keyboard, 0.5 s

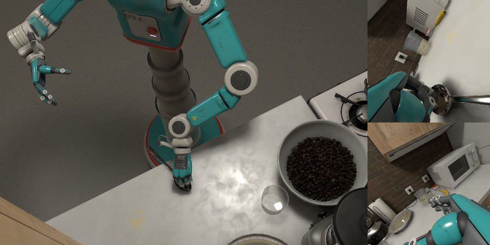R -370 936 516, 91 14 -39, -41 11 -91, 63, tips 10 -8 81, 14 69 82, 3 70 83, -8 70 80, -19 69 68. L -111 1234 365, 9 93 -35, 14 34 93, 0, tips 14 -29 53, 11 -32 82, 4 -29 49, -7 -27 43, -15 -25 40. Camera 2162, -8 91 40, 100 9 0

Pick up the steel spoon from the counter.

R> d1 L> a19 r28 w21 k1 e13 j1 index 0 1 1
